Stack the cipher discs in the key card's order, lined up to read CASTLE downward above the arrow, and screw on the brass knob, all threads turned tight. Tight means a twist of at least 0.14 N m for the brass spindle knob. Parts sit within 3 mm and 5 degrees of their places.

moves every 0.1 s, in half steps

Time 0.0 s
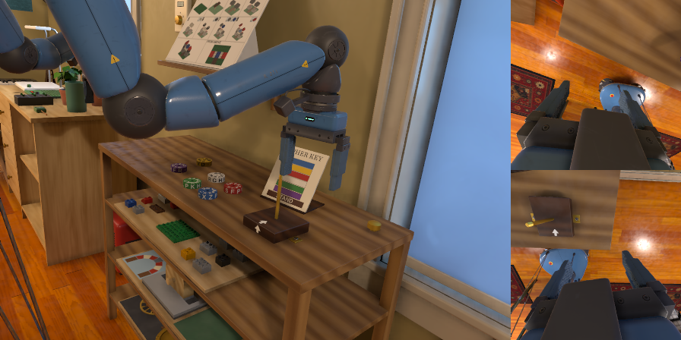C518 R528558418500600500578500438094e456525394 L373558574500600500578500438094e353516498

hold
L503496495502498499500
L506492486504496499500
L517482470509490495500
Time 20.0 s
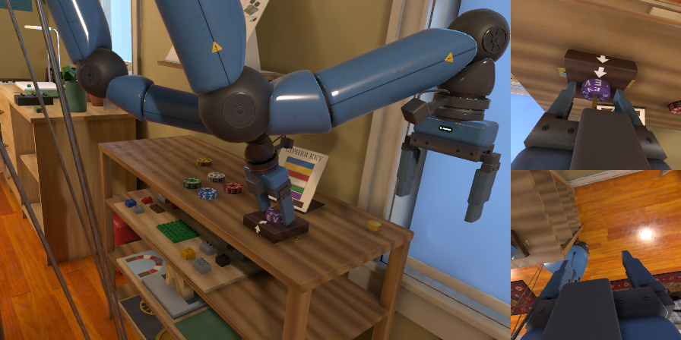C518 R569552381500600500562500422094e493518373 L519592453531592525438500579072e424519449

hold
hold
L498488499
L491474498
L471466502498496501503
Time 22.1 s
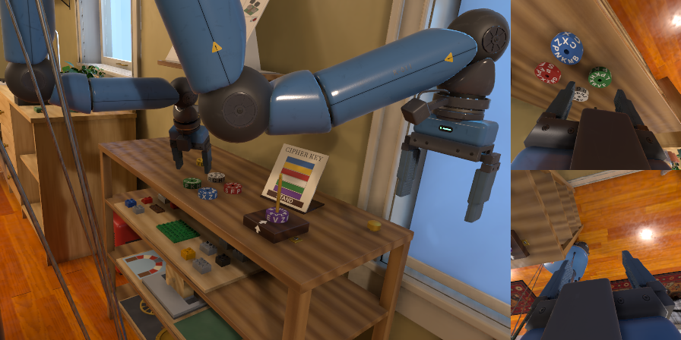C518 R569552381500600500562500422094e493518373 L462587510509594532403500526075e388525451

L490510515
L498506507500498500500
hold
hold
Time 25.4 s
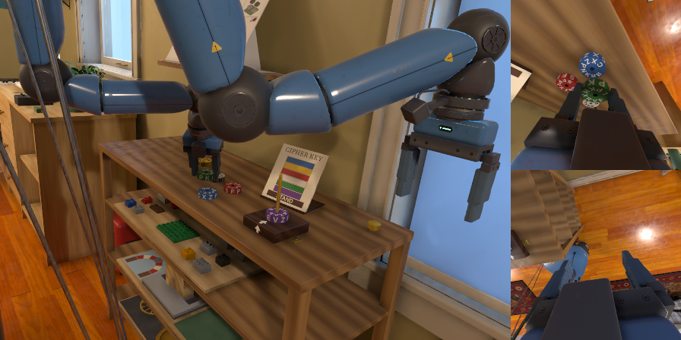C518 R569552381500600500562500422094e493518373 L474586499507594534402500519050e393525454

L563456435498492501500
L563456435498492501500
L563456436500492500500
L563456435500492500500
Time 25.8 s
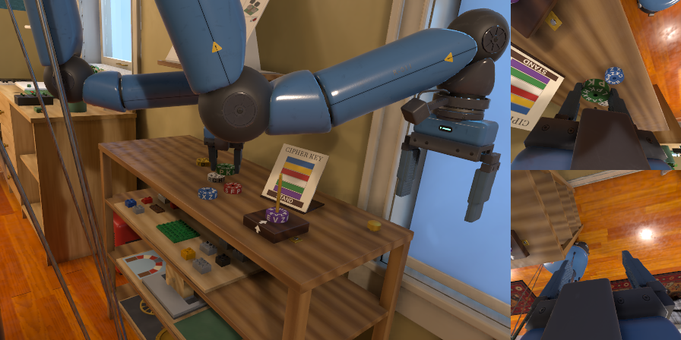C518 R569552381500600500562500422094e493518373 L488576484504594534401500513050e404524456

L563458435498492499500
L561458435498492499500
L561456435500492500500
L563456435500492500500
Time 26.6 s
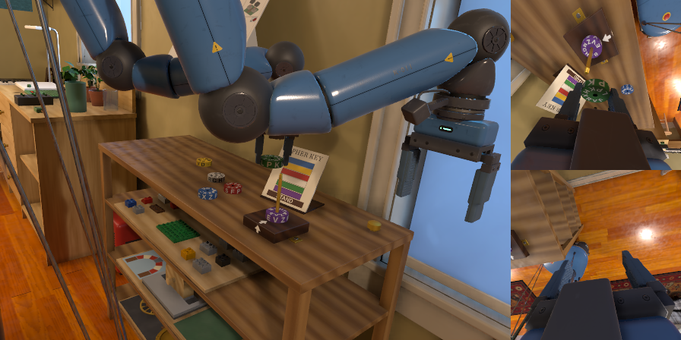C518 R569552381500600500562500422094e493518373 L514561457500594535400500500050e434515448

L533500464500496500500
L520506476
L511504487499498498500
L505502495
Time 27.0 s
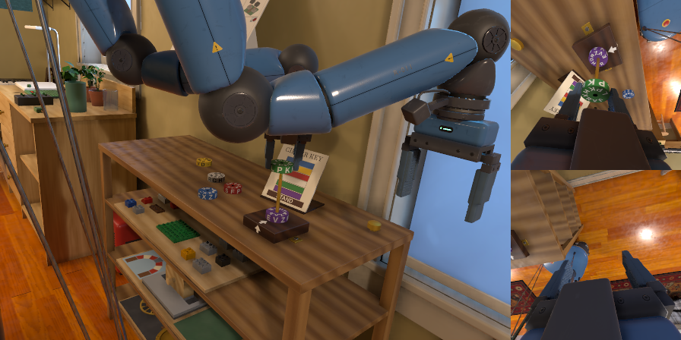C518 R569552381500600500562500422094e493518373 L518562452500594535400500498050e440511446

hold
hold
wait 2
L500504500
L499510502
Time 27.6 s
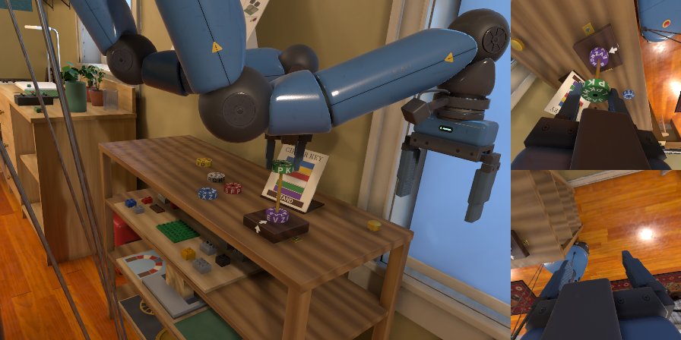C518 R569552381500600500562500422094e493518373 L519563452500594535400500498050e440511446

L499514502
L500518500
L499522498
L499524498498500501500
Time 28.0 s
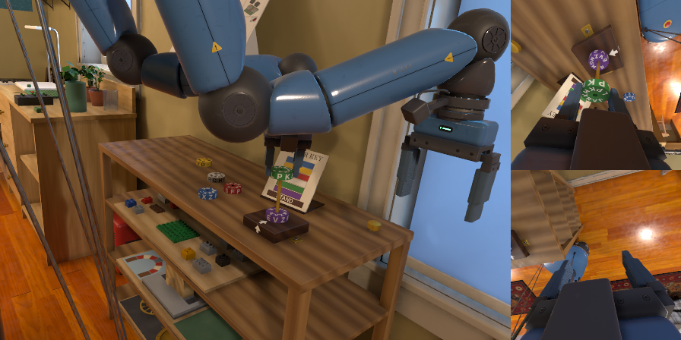C518 R569552381500600500562500422094e493518373 L518567452500594535400500498050e440511446

L500514500
L500504500
hold
hold
L500506500
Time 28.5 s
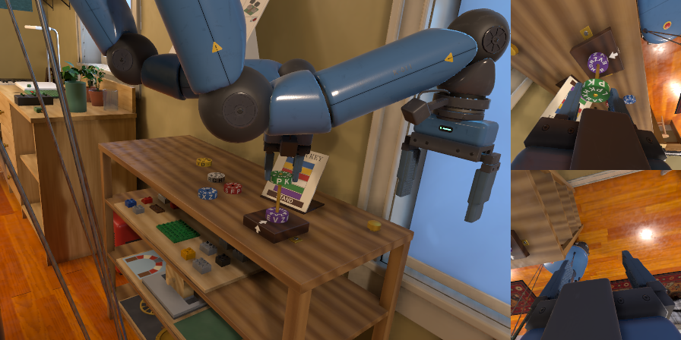C518 R569552381500600500562500422094e493518373 L518569452499594534400500498050e440511446

L500518500
L500536500
L500550500
L500554500
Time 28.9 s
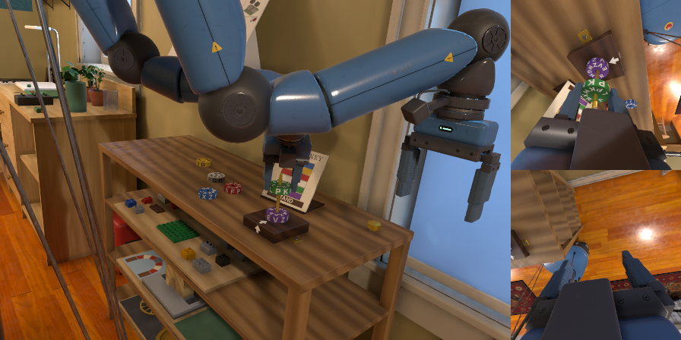C518 R569552381500600500562500422094e493518373 L518576452499594534400500498050e441511446

L500552500
L498544501
L498532501
L500522500
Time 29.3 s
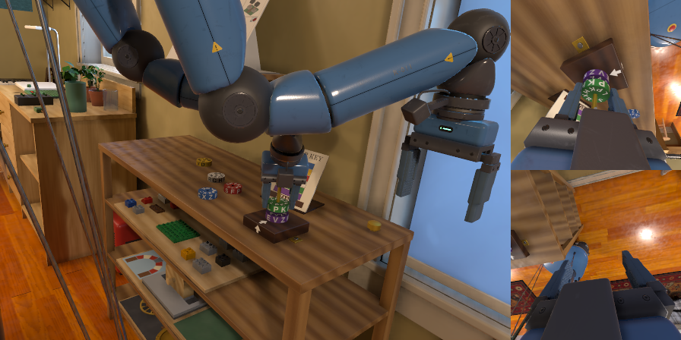C518 R569552381500600500562500422094e493518373 L518586453499594534400500498050e443509445

L500512500500500500522
L500506500
hold
hold
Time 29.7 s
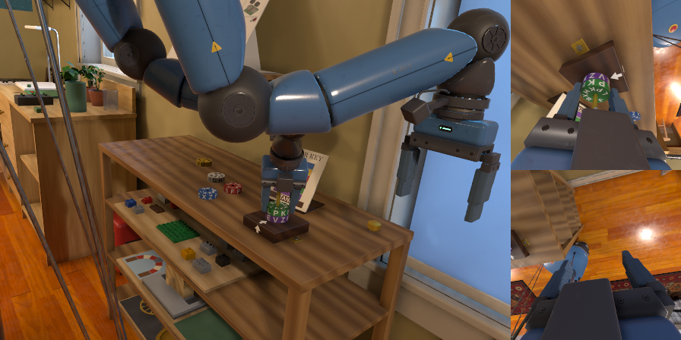C518 R569552381500600500562500422094e493518373 L518588452499594534400500498060e444509445

hold
hold
hold
hold
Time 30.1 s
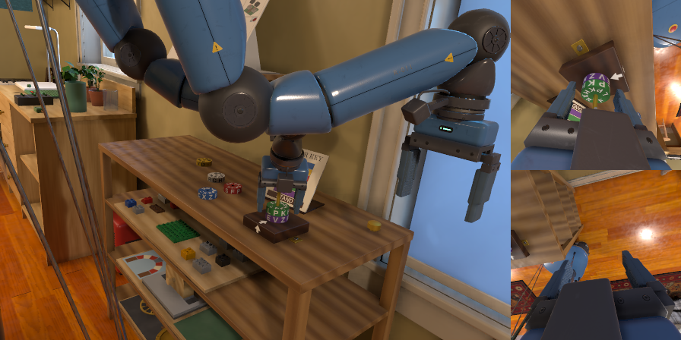C518 R569552381500600500562500422094e493518373 L519588453499594534400500498072e444509445

L498488501
L495476504
L489468520
L481466536498500501500
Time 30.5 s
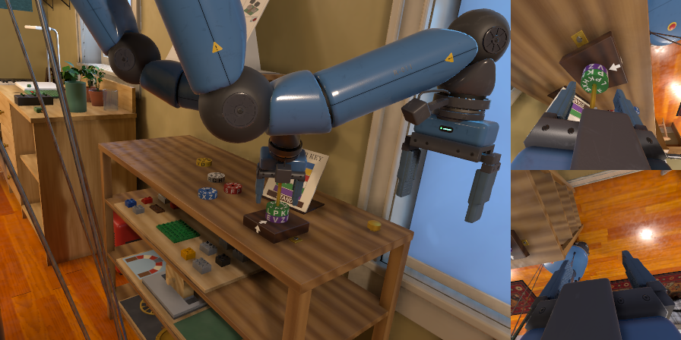C518 R569552381500600500562500422094e493518373 L517583455499594534400500498072e441511447

L469476559496500501500
L458490578496500499500
L452498588494500500500
L452502588494500500500
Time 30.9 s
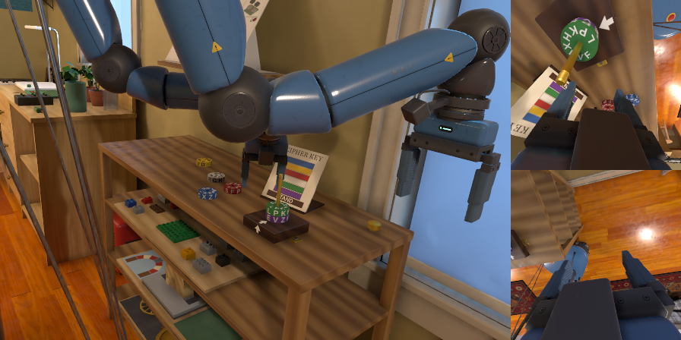C518 R569552381500600500562500422094e493518373 L508581472500596529400500498072e430517453

L454504588496500501500
L452506588496500501500
L452506588494498500500
L452508586
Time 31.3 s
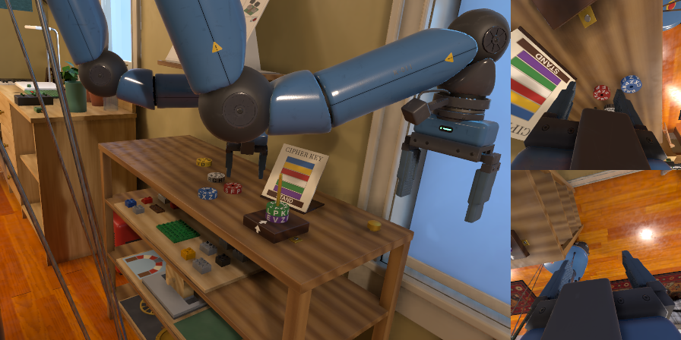C518 R569552381500600500562500422094e493518373 L497582492499597525400500497072e421520459

L452510586496500501500
L452510588494500500500
L452510588494500500500
L454510586496500501500
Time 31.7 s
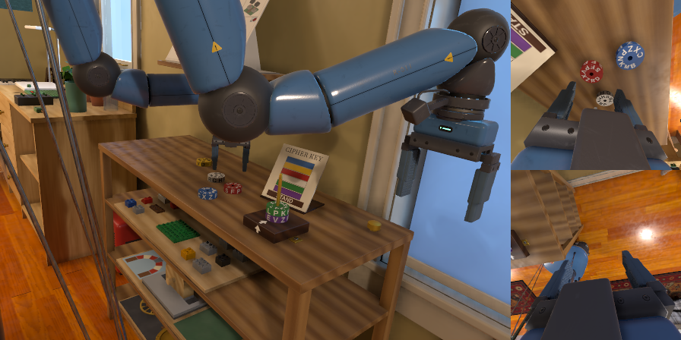C518 R569552381500600500562500422094e493518373 L487584511499598520400500498072e415521464

L458510578496500501500
L461508569
L468510557498500501500
L477510544498500499500
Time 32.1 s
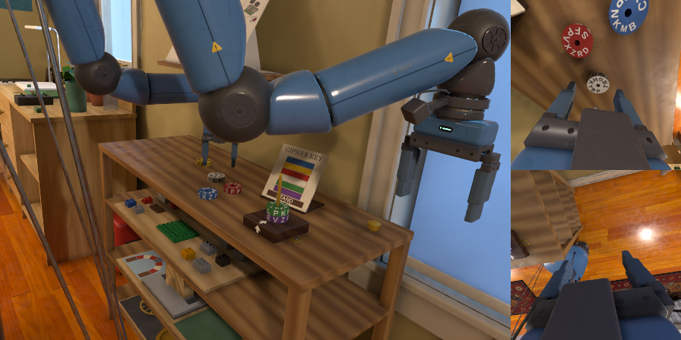C518 R569552381500600500562500422094e493518373 L479587525499598518400500498072e414521469

L487510527
L493510512
L497506505
hold
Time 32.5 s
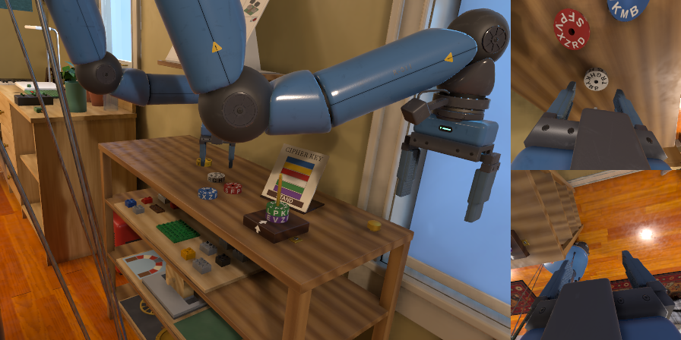C518 R569552381500600500562500422094e493518373 L477589528500598517400500498072e414521470

hold
hold
hold
L500508500
L500516500
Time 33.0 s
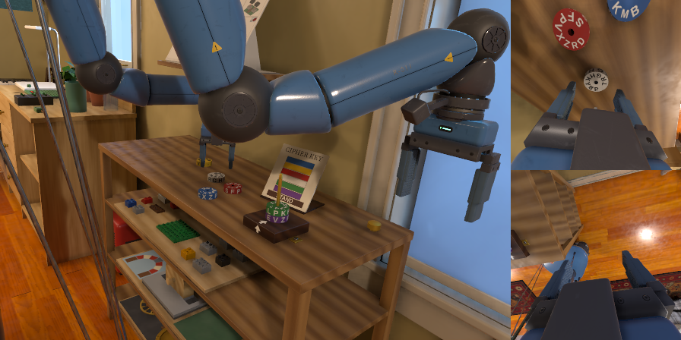C518 R569552381500600500562500422094e493518373 L477590528500598517400500498072e414521470

L500526500
L500534500
L500534500
L500528500
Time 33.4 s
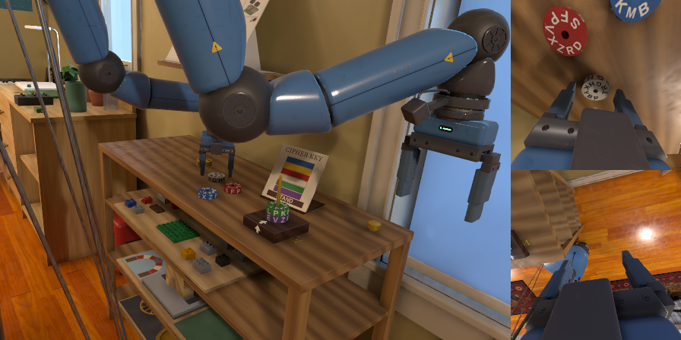C518 R569552381500600500562500422094e493518373 L478597528500598517400500498072e415520471

L500518500
L500508500500500500460
L499504498500500500460
L499502498500500500460
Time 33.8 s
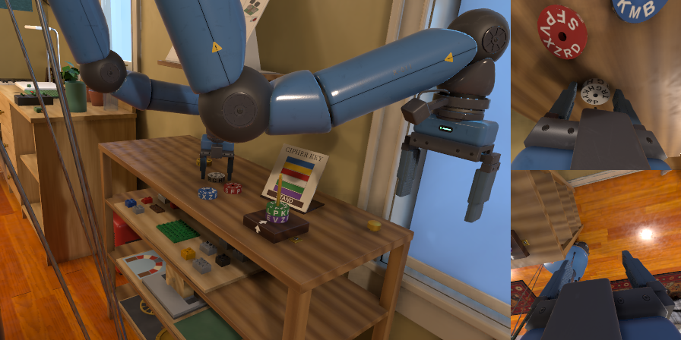C518 R569552381500600500562500422094e493518373 L478599528500598517400500498061e416520472

L498500501500500500460
L500500500500500500460
L500500500500500500490
L500500500500500500490
L500500500500500500490
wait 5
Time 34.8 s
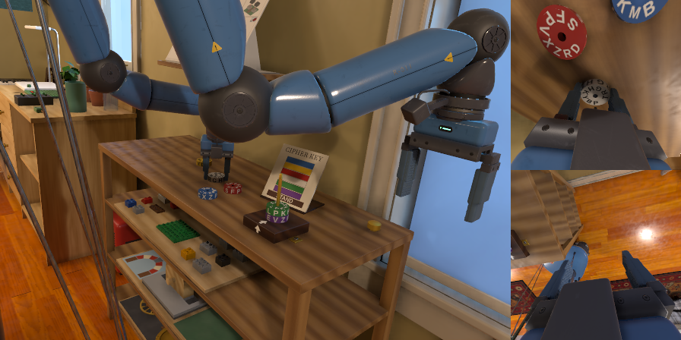C518 R569552381500600500562500422094e493518373 L478599528500598517400500498051e416520472

L501490496
L505478488500498500500
L517468470498492501500
L528460451498488501500
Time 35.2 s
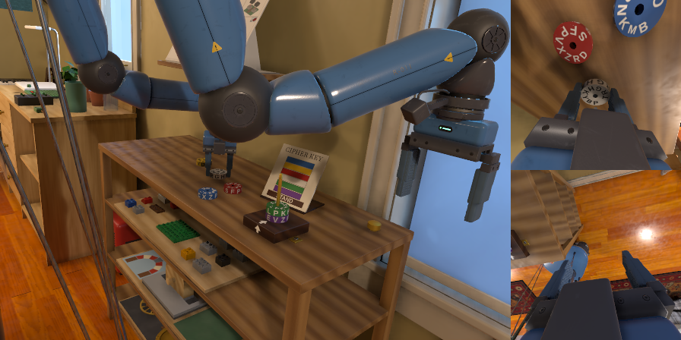C518 R569552381500600500562500422094e493518373 L480594523499599517400500494051e416520470

L537454433500486500500
L541452424500482500500
L544454419498482501500
L546454419498482501500
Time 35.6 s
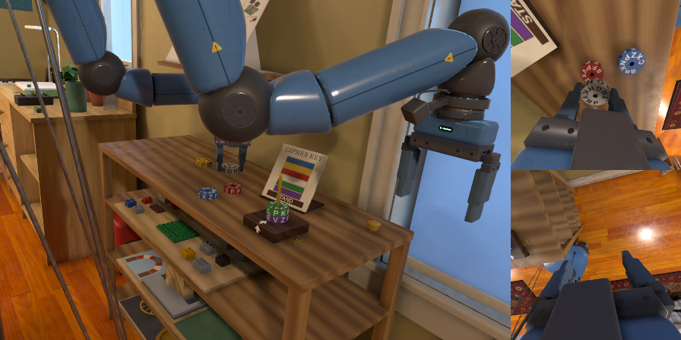C518 R569552381500600500562500422094e493518373 L489584507496599517402500481051e418521466

L546454419498480501500
L546454419498480499500
L545458417498482501500
L545456417500482500500
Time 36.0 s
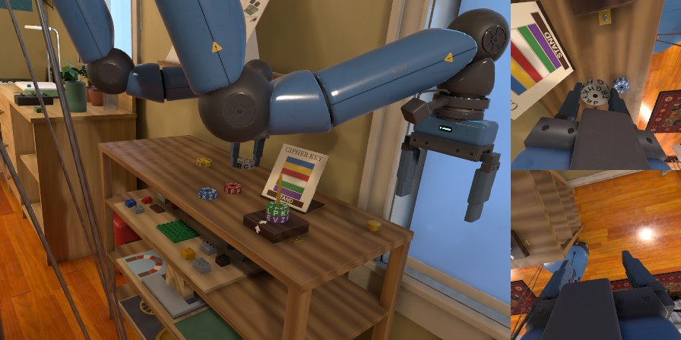C518 R569552381500600500562500422094e493518373 L499574488494599516406500467051e424519462

L546456419500482500500
L546454419498482501500
L546456419498480501500
L544462419500480500500
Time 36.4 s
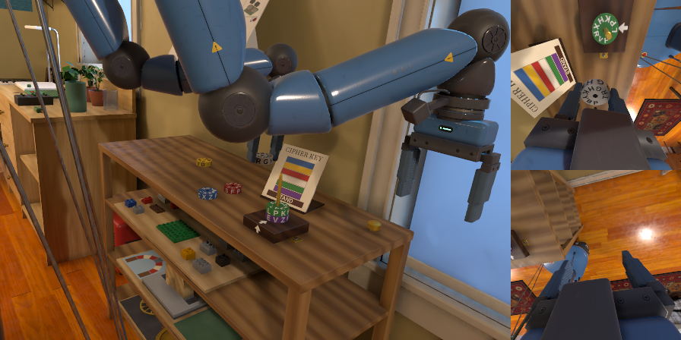C518 R569552381500600500562500422094e493518373 L509564470492599515412500453051e434515457

L540476422500482500500
L538488427500484500500
L529496440500488500500
L522502454500490500500
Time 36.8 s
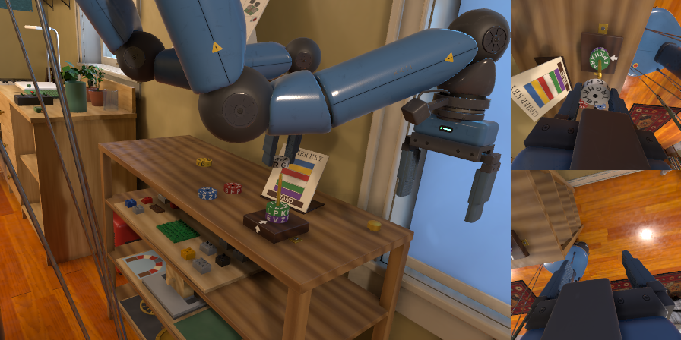C518 R569552381500600500562500422094e493518373 L517562456490598514417500444051e443510452

L515506471
L508506483500496500500
L502504493
hold
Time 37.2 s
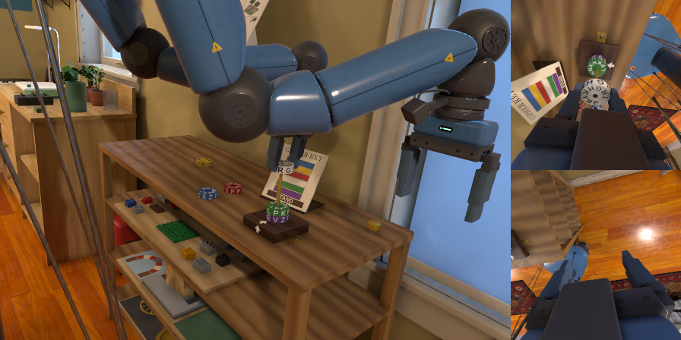C518 R569552381500600500562500422094e493518373 L519563452489598514419500441051e445508450

hold
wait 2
L500504500
L499508498
L499512498
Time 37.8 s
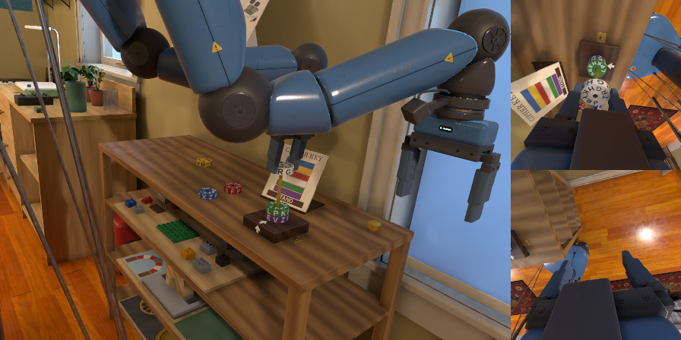C518 R569552381500600500562500422094e493518373 L519564452489598514419500441051e445508450

L500516500
L500522500
L500524500
L500516500
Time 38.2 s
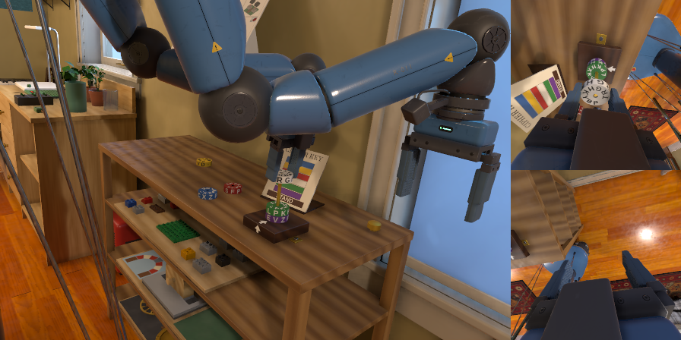C518 R569552381500600500562500422094e493518373 L519569452489598514419500441051e445508450

hold
hold
hold
L500510500
L500522500
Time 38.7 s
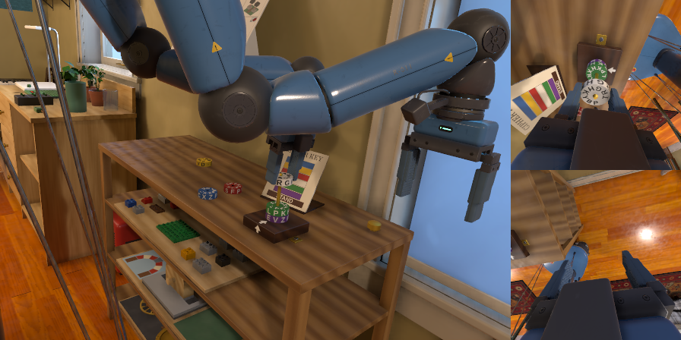C518 R569552381500600500562500422094e493518373 L519571452489598514419500441051e445508450

L500538500
L500552500
L500550500
L499540498
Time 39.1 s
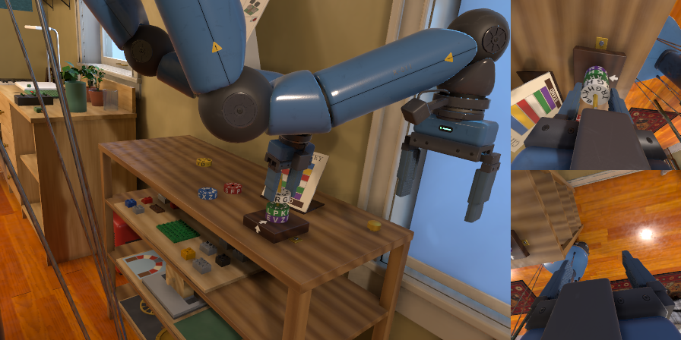C518 R569552381500600500562500422094e493518373 L519581452489598514419499441051e447507450

L499528498
L500518500500500500521
hold
hold
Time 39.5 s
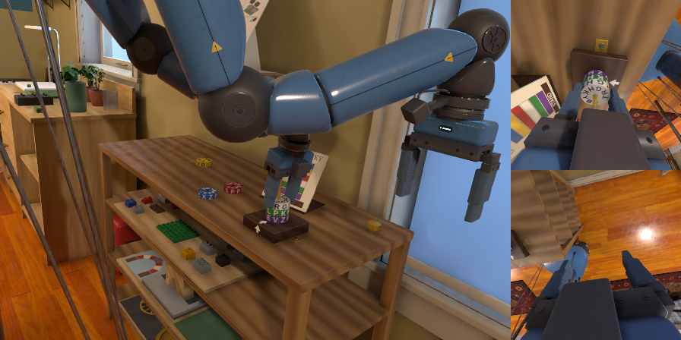C518 R569552381500600500562500422094e493518373 L519584452489598514419500441051e448506450

hold
hold
hold
hold
hold
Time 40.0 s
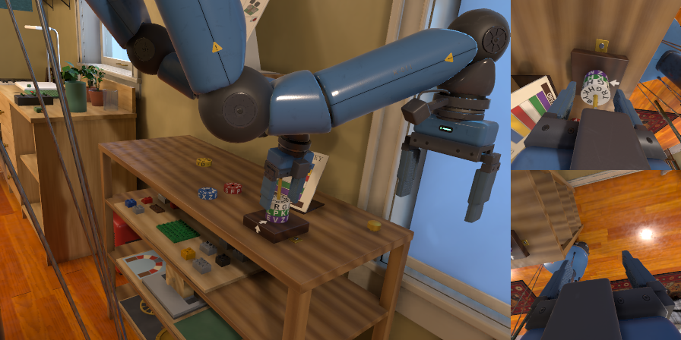C518 R569552381500600500562500422094e493518373 L519585452489598514419499441072e448506450

L498488501
L497476505499498498503
L491468519499492498500
L481468535499486496500
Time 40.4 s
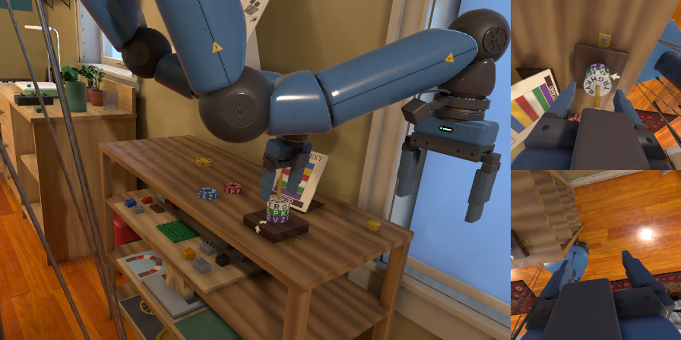C518 R569552381500600500562500422094e493518373 L517579455490599513421500438072e445508451

L470482556498478494500
L461498575496470493500
L457508585496466493500
L457512589496466493500
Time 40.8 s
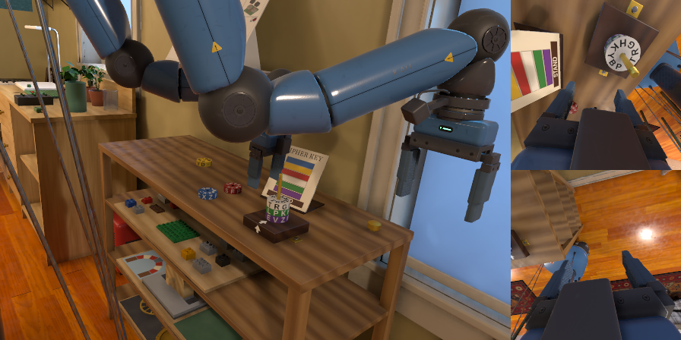C518 R569552381500600500562500422094e493518373 L509579471493599509437502422075e435514457

L457514589496464493500
L458516587496464493500
L456520587496464493500
L455520585496466495500
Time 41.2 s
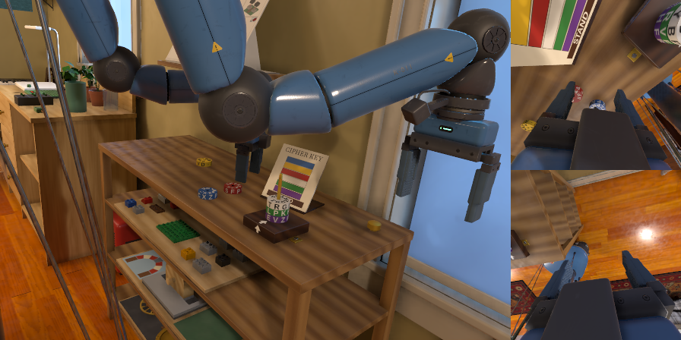C518 R569552381500600500562500422094e493518373 L499583491497600503461502408075e426518464

L460518580496468495500
L466516570497472497500
L472516556497478497500
L481516543499482496500
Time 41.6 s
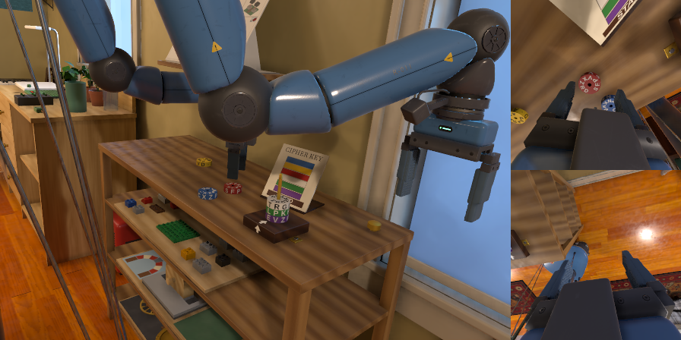C518 R569552381500600500562500422094e493518373 L492587505500600500480500402075e422519469

L486514525499488498500
L493512512
hold
hold
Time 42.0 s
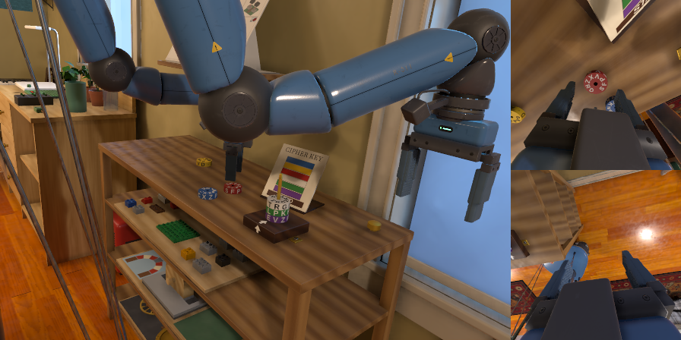C518 R569552381500600500562500422094e493518373 L491589508500600500484500401075e422519470

hold
L500500500
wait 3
L500506500
L500516500
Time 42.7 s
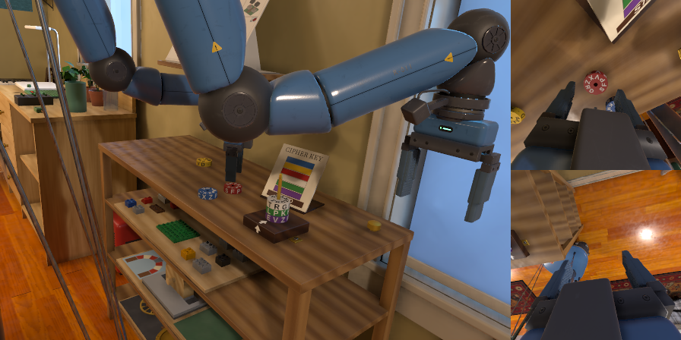C518 R569552381500600500562500422094e493518373 L491590508500600500484500401075e422519470

L500528500
L500536500
L500534500
L500526500
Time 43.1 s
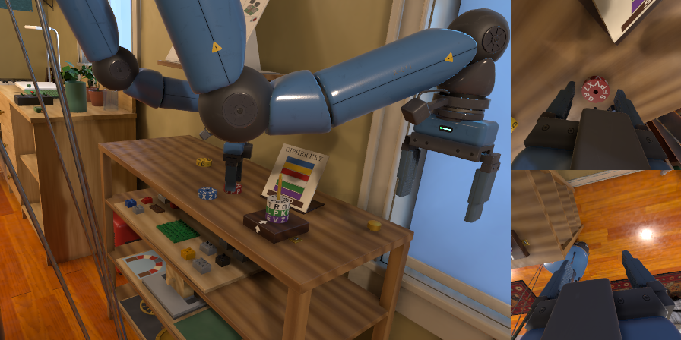C518 R569552381500600500562500422094e493518373 L491597508500600500483500401075e423518471

L500516500
L500508500500498500460
L500504500500498500460
L500502500500500500460
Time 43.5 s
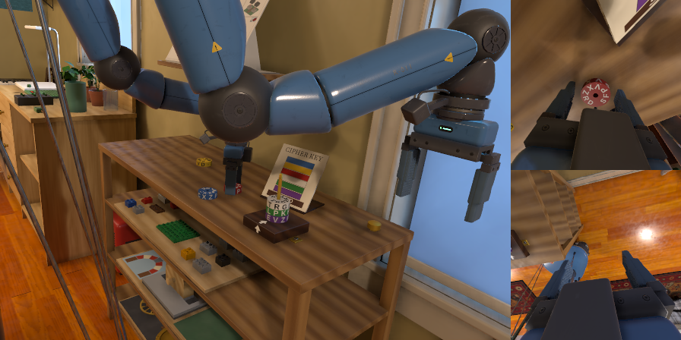C518 R569552381500600500562500422094e493518373 L491599508500600500484500401068e424518471

hold
L499500498500500500460
L499500498500500500490
L500500500500500500490
L500500500500500500490
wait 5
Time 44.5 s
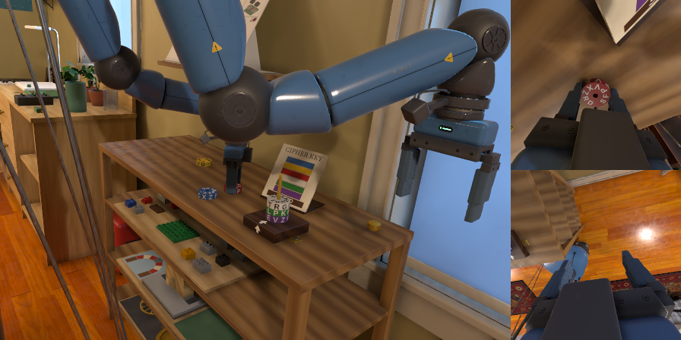C518 R569552381500600500562500422094e493518373 L491599508500600500484500401050e424518471

L501490496
L504478491500502500500
L513462473500504500500
L524452452500506500500
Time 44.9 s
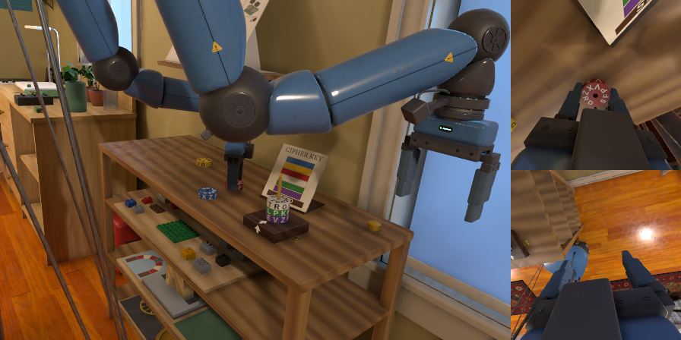C518 R569552381500600500562500422094e493518373 L493595505500600500483500401050e423518470

L532446437500506500500
L538442427498508501500
L539442425498508501500
L541444424498508501500
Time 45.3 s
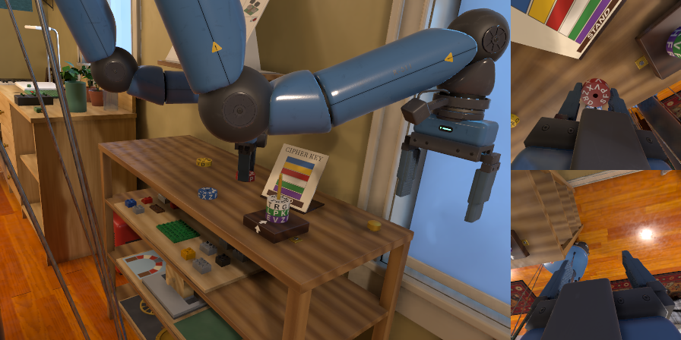C518 R569552381500600500562500422094e493518373 L501582490500600500477500403050e425518465

L540444422498508501500
L540444420500508500500
L540444420500508500500
L538444423498508501500
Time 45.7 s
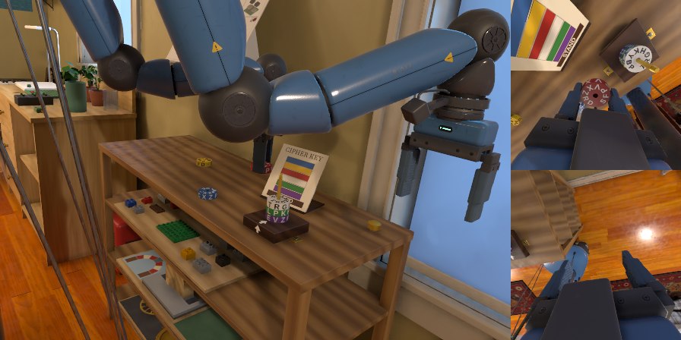C518 R569552381500600500562500422094e493518373 L510570472500600500471500404050e431516460

L536452428498508501500
L533466433500508500500
L527482440500508500500
L520494453
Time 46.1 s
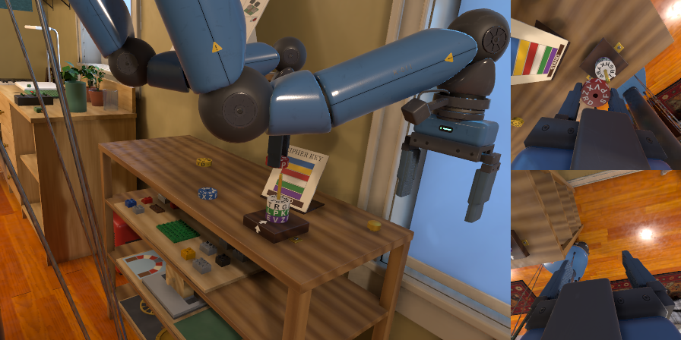C518 R569552381500600500562500422094e493518373 L517562457499600500465500406050e438513455

L512502468500504500500
L507506481
L502504493
hold
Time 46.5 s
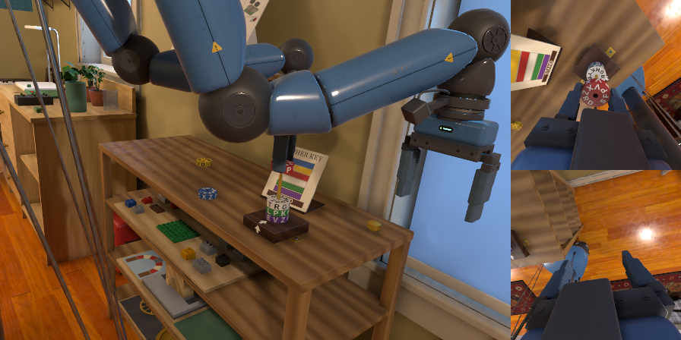C518 R569552381500600500562500422094e493518373 L519563452499600500464500407050e440512454

hold
L500500500
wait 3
L500504500
L498508499
